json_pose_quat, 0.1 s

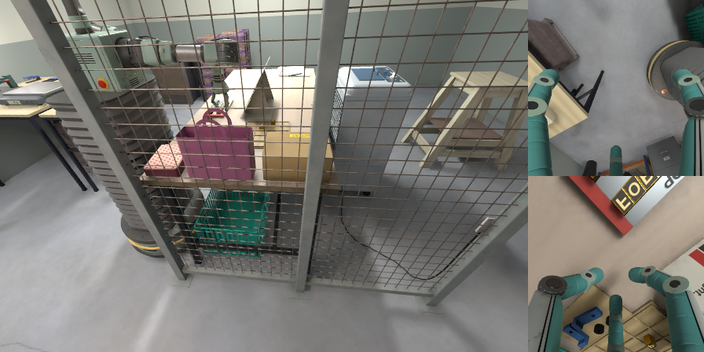R 290 -439 90, 1 1 -100, 31 -95 0, 37, tips 0 -26 147, 23 13 147, -23 13 146. L 467 414 270, 0 0 -100, 0 -100 0, 142, tips 0 82 147, 71 -41 147, -71 -41 147. Base. Camera -905 -906 579, 76 16 -63, 17 -98 -5
{"right": {"position": [0.290, -0.439, 0.090], "rotation": [0.002, -0.988, -0.157, -0.005], "gripper": 0.037, "thumb": [0.000, -0.026, 0.147], "index": [0.023, 0.013, 0.147], "middle": [-0.023, 0.013, 0.146]}, "left": {"position": [0.467, 0.414, 0.270], "rotation": [0.001, -1.000, 0.001, 0.002], "gripper": 0.142, "thumb": [0.000, 0.082, 0.147], "index": [0.071, -0.041, 0.147], "middle": [-0.071, -0.041, 0.147]}, "base": [0.000, 0.000, 0.000]}

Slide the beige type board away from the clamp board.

{"right": {"position": [0.225, -0.490, 0.090], "rotation": [-0.001, -0.994, -0.113, -0.001], "thumb": [0.000, -0.027, 0.147], "index": [0.023, 0.013, 0.146]}, "left": {"position": [0.467, 0.413, 0.270], "rotation": [0.002, -1.000, 0.001, 0.002]}}
